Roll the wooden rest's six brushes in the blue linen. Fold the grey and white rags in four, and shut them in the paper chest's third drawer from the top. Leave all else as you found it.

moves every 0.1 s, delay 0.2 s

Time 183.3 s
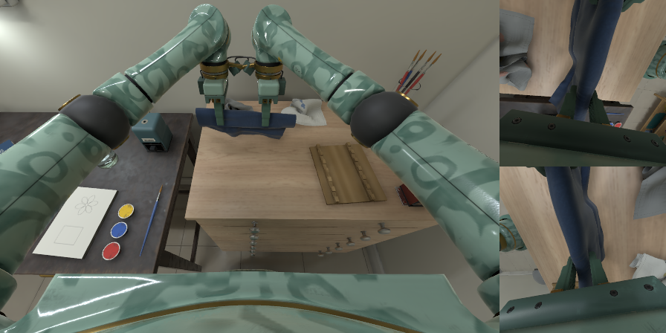C558 R512601350500597477501523597024e556557306 L480602350500597478499478403021e436558306 E500558

hold
hold
hold
hold
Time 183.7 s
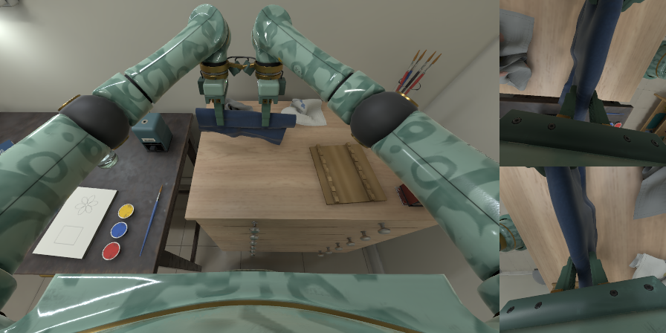C558 R512601350500597477501523597024e556557306 L480602350500597478499478403021e436558306 E500558

hold
hold
hold
hold
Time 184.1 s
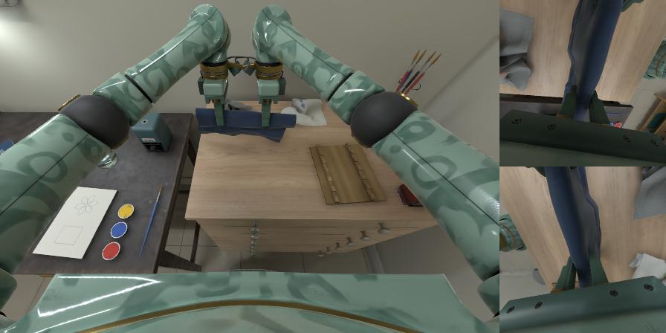C558 R512601350500597477501523597024e556557306 L480602350500597478499478403021e436558306 E500558

hold
hold
hold
hold
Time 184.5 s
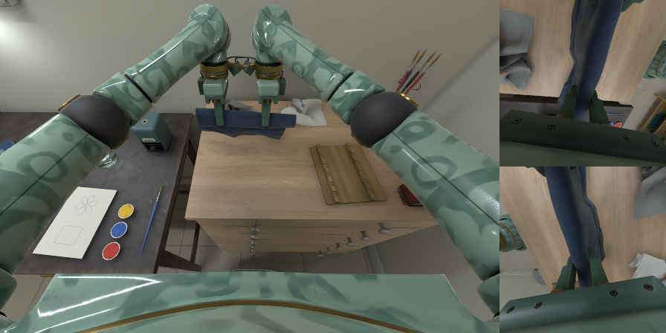C558 R512601350500597477501523597024e556557306 L480602350500598478499478403021e436558306 E500558

hold
hold
hold
hold
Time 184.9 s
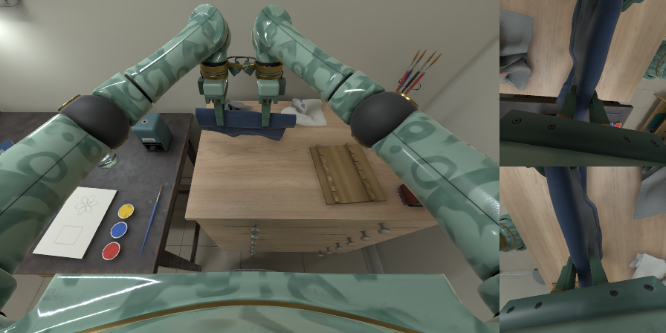C558 R512601350500597477501523597024e556557306 L480602350500598478499478403021e436558306 E500558

hold
hold
hold
hold
